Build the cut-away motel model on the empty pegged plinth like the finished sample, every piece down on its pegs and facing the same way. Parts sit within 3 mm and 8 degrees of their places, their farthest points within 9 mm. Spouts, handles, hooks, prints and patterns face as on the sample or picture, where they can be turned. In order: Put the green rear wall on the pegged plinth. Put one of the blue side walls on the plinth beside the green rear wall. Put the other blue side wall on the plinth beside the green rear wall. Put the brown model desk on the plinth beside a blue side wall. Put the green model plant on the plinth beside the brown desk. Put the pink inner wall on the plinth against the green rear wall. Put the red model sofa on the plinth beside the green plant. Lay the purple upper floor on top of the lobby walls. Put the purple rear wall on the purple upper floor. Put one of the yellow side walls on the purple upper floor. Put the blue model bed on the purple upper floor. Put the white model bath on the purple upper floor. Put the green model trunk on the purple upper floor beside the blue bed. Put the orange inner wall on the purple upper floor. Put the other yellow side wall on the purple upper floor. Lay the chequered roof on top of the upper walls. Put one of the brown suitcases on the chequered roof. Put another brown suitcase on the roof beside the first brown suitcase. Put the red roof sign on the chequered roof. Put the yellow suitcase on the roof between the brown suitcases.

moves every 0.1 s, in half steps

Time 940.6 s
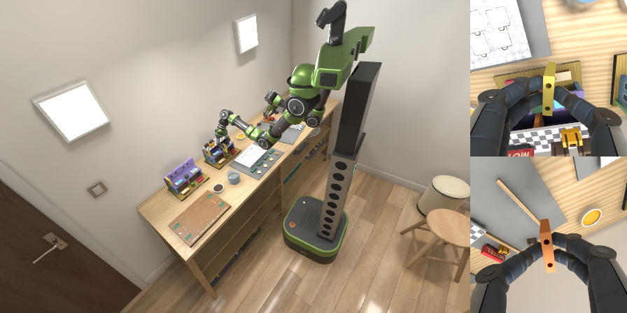C541 R530742640461589523417476450006t500487644i512510646m488511646e607720577 L443742560500600500416500446006t500512644i512488646m488490646e520704513

B500505502
B501504502
B503510504
B506518507
B509526510
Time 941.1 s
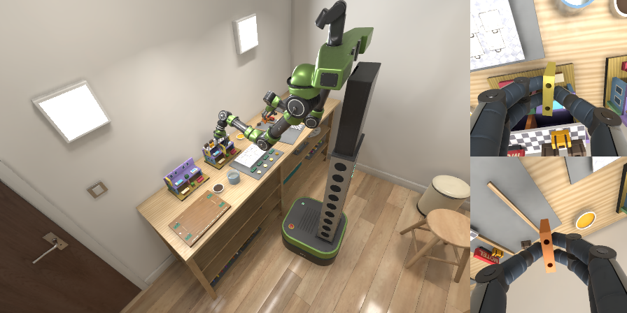C541 R527742637460589522418476449006t500487644i512510646m488511646e602720573 L441742557500600500417500445006t500512644i512488646m488490646e517704508

B511533513
Lt500480491 B512540516
B514546518
B516552520
B518556522
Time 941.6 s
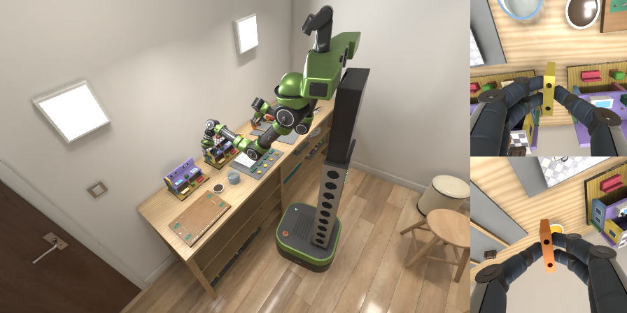C541 R504742619459589521420476445006t500487644i512510646m488511646e582720559 L422742534500600500420500441006t500512644i512489646m488490646e500704489

B518561524
B519565526
B520568527
B522570527
B522572528
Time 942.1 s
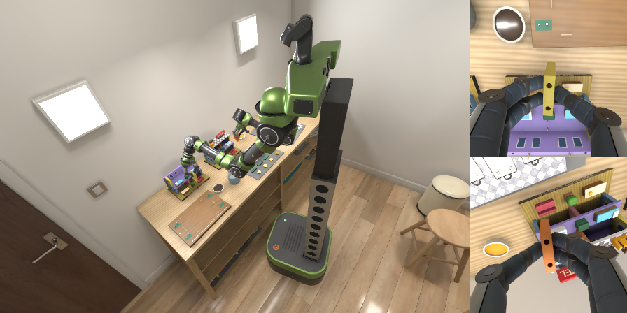C541 R464742584457589516426476437006t500487644i512510646m488511646e551720534 L391742491500600500426500433006t500512644i512489646m488490646e476704457

Lt500481491i500517492m500520490 B522573529
B522573529
B522572528
B521571528
B520569527
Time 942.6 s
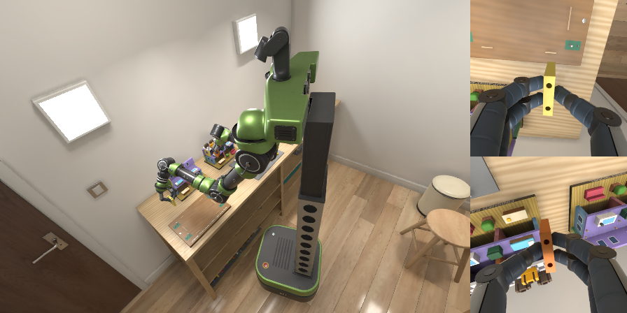C541 R428742543456589512433476430006t500487644i512510646m488511646e519720503 L364742444500600500433500426006t500512644i512489646m488490646e452704418

B520566526
B519561524
B518557523
B516552521
B514546518
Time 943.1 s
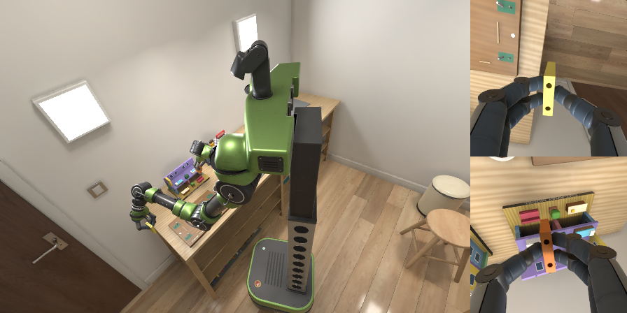C541 R400742507455589508439476424006t500487644i512510646m488511646e495720474 L346742402500600500440500420006t500512644i512489646m488490646e435704385

B512540515
B511533513
B509527511
B506519508
B503512505
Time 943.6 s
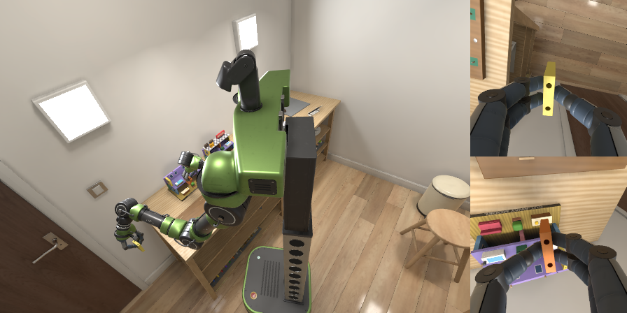C541 R388742487455589506443476422006t500487644i512510646m488511646e483720459 L338742380500600500443501418006t500512644i512489646m488490646e428704366

hold
hold
hold
hold
hold
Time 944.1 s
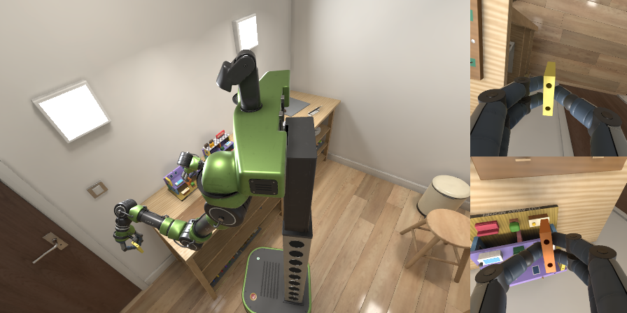C541 R387742486454589506443476422006t500487644i512510646m488511646e483720458 L338742379500600500444500417006t500512644i512489646m488490646e428704365

hold
hold
hold
hold
R502498504
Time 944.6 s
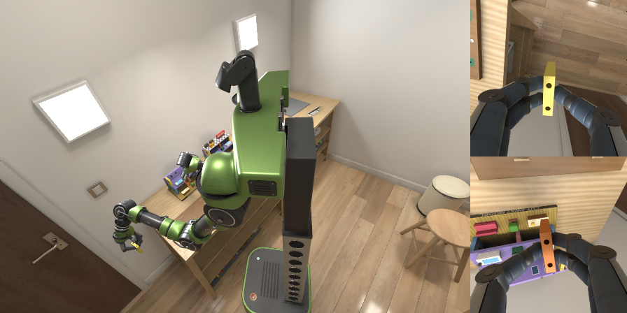C541 R387742486454589506443476421006t500487644i512510646m488511646e482720457 L338742379500600500444500417006t500512644i512489646m488490646e428704365

R492494516498502498500
R478492534496504496500
R462490560494504492500
R450494582494506488500
R440494602494506482500i500480489m500484492
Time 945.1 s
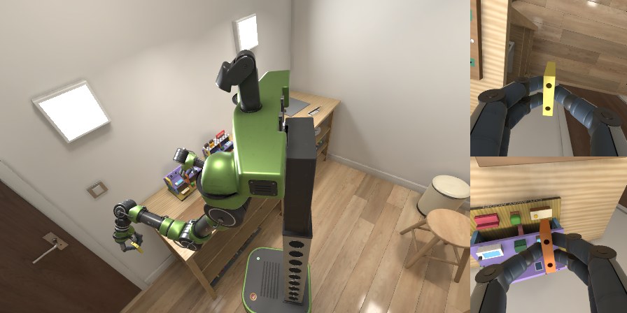C541 R382741494458591504440476423006t500487644i512510646m488511646e474717461 L338742379500600500444500417006t500512644i512489646m488490646e427704365

R436496612494506478500
R436496618494506470500
R438496614492506466500
R446498600490504462500
R456508580488502460500
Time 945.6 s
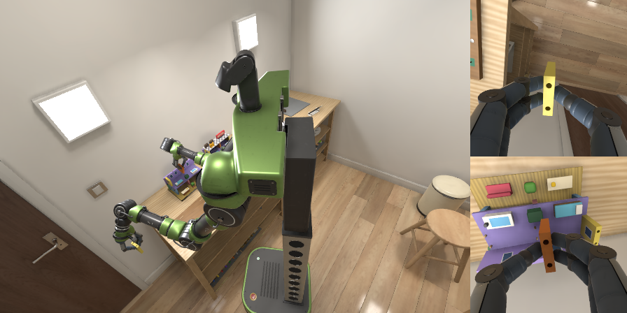C541 R368741518479598500433485427006t500487644i512510646m488511646e448702475 L338742379500600500444500417006t500512644i512489646m488490646e428704365

R472534552490502466500
R482560530492502474500
R492570512496502486500
R496562506
R500538500
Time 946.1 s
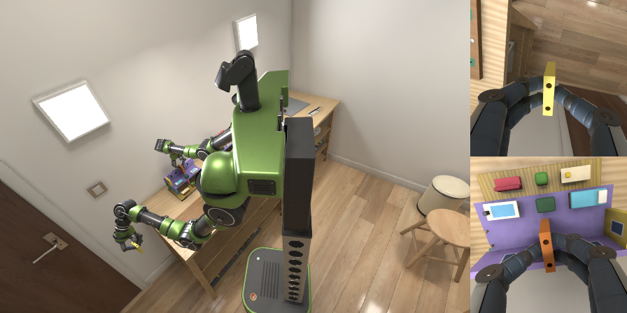C541 R364752526497600494430494429006t500487644i512510646m488511646e433687483 L338742379500600500444500417006t500512644i512489646m488490646e428704365

hold
R502502498t500519491m500483492
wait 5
R504496498
hold
hold
R502500498504500498500
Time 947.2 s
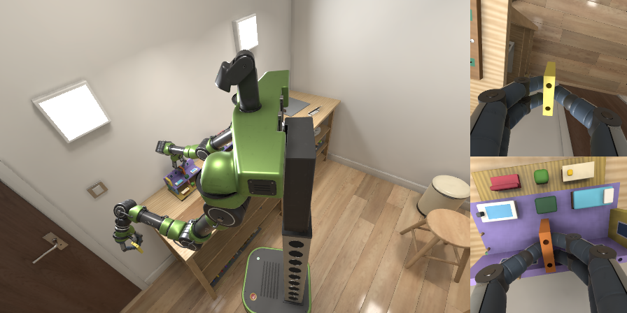C541 R364755526496600494430494429006t500487644i512510646m488511646e433686483 L338742379500600500444500417006t500512644i512489646m488490646e428704365

R500502498506502496500
R498504498
R500504498
R502506498
R504506498
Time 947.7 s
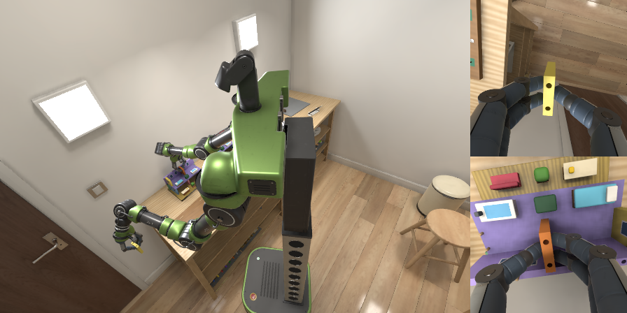C541 R363756526498600497429497429006t500487644i512510646m488511646e431684483 L338742379500600500444500417006t500512644i512489646m488490646e428704365

R504510498
R504514498
R506514498
R506512496
R508510496
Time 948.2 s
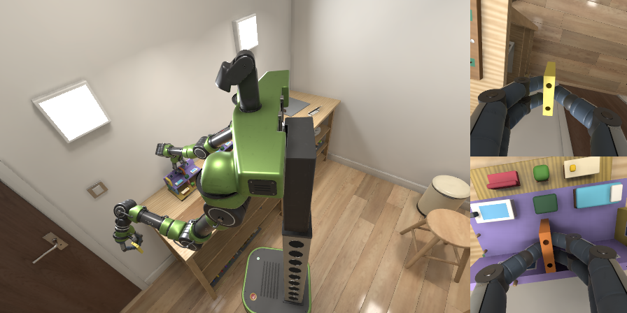C541 R363758526498600497429497429006t500487644i512509646m488511646e430683483 L338742379500600500444500417006t500512644i512489646m488490646e428704365

hold
hold
R506502496t500515493i500485493m500487494 L500480494500498500500
R506500498t500505498i500495498m500495498 L498462484500496500500
R504498498t500499500i500501500m500501500 L490444460500488500500
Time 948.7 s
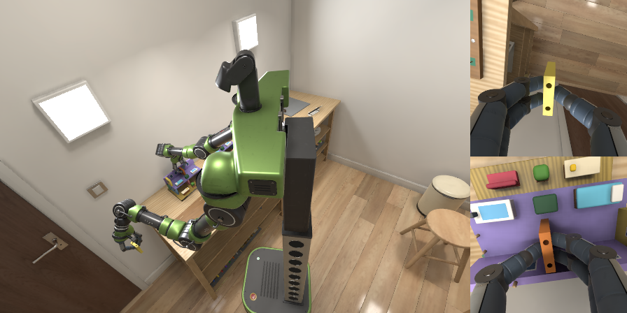C541 R363759526498600497429497429007t500487644i512510646m488511646e430683483 L337740378500600500444500417006t500512644i512489646m488490646e427704365

R504498498500500500500t500498500i500502500m500502500 L484442436500478500500
Rt500497500i500503500m500503500 L476450410500470500500
R504494498t500496500i500504500m500504500 L472462392500464500500
R504476498t500494500i500507500m500506500 L472476382500462500500
R504452498t500496501 L472484378500460500500
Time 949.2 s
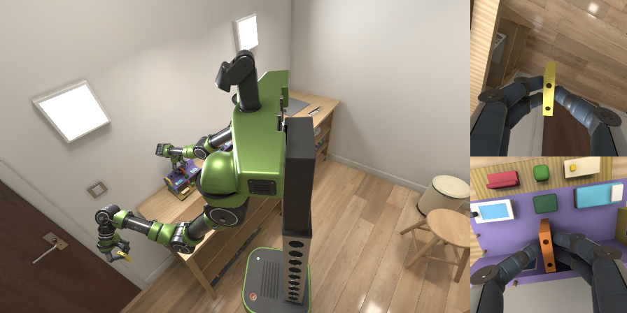C541 R363758526498600497429497429017t500481645i512515646m488516646e431683483 L332731360500600500463500407006t500512644i512489646m488490646e420700359

R504422498500498500500 L476490384500462500500
R506398500500494500500i500503501m500502501 L478494392498466500500
R508388506502482500500 L484498412498474500500
R510390512502470500500 L488498434498480500500
R512412516502460500500 L494498462
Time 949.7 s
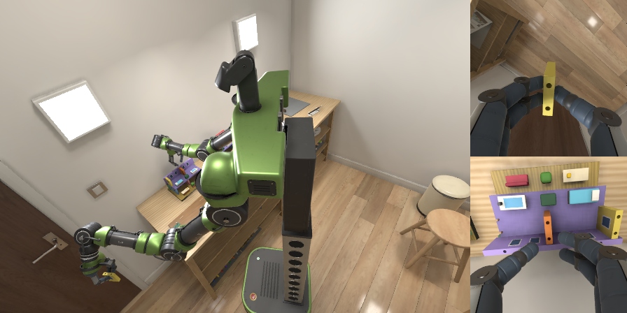C541 R363738527498600498436497423024t500479646i512520647m488520647e434688482 L327730339500600500485500401006t500512644i512489646m488490646e414695351

R514438518502456500500
R514462518502454500500 L502498496500498502500
R512478518502452500500
R512488518502452500500
R512494518502452500500
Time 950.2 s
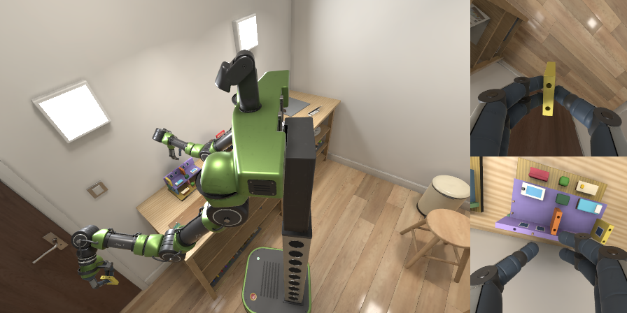C541 R366730531499600498465498406024t500479646i512520647m488520647e438692482 L327730337500600500488500401006t500512644i512489646m488490646e413695350

R512498518502452500500
R512498518502452500500
R512498518502454500500
R512498518502454500500
R512498518502456500500
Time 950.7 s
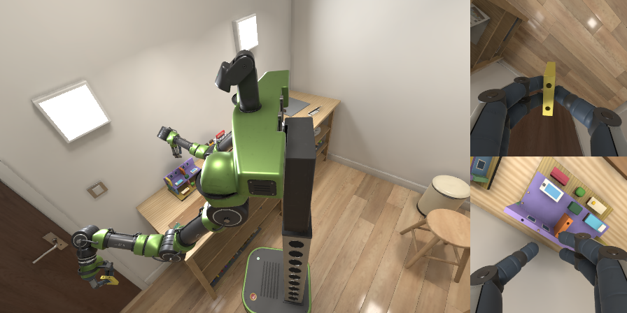C541 R368729535499600499499499400024t500479646i512520647m488520647e444697482 L327730337500600500488500401006t500512644i512489646m488490646e413695350

R512498516502460500500
R510498512500466500500
R508500508500476500500
R506498504500486500500
R504498502
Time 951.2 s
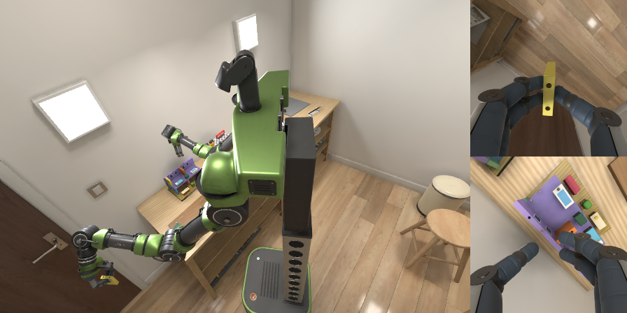C541 R369730537500600500522500402024t500479646i512520647m488520647e447699483 L327730337500600500488500401006t500512644i512489646m488490646e413695350

hold
L502498498
hold
Lm500521489
B500498497
B499492490
B498482478
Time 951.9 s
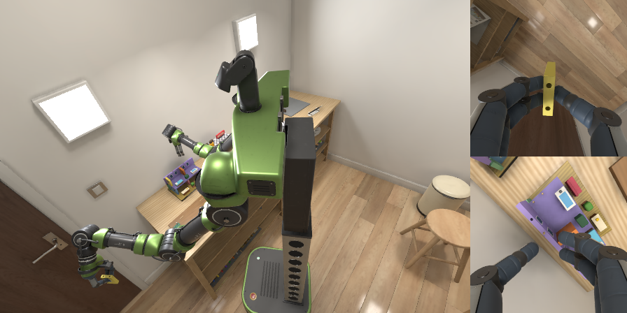C541 R371729539500600500521500402024t500479646i512520647m488520647e448699485 L326730339500600500487500401006t500512644i512489646m488490646e413695352

B497472466
B495463454
B494455444
B492448436
B491443429
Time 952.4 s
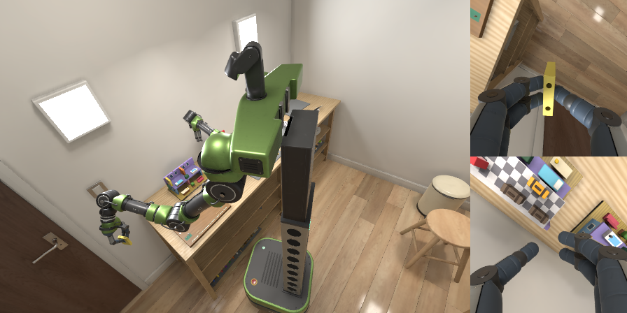C541 R399730574500600500507500400024t500479646i512520647m488520647e471699512 L326730383500600500472500404006t500512644i512489646m488490646e414695388

B490439423
B490436419
B489434417
B489434417
B489435418
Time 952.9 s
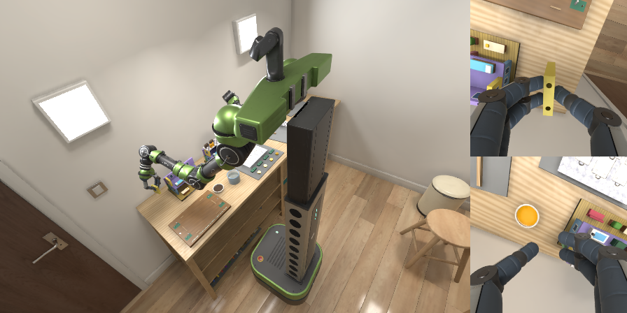C541 R474730632500600500476500403024t500479646i512520647m488520647e520700548 L346730472500600500444500417006t500512644i512489646m488490646e429695445

B490438422
B491443428
B492449436
B494456444
B495463454
